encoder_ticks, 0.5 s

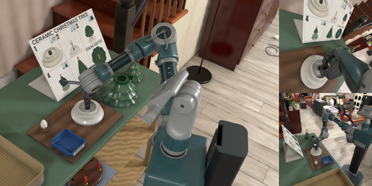R joints -31 122 22 123 75 -84 125, 445 -355 88, -1 1 -100, 31 -95 -1, 19, tips 16 27 124, 23 60 125, 6 62 125, -10 40 59, -21 40 53. Torso joints 562. Camera 84 654 1075, 10 -75 -65, -97 -23 11
1693,3439,2303,3445,2901,1089,3466,19,16,27,124,23,60,125,6,62,125,-10,40,59,-21,40,53,562

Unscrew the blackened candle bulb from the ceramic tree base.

1989,3134,2127,3509,2735,1202,2858,4,15,42,120,23,57,124,5,55,122,-11,42,56,-21,41,51,560
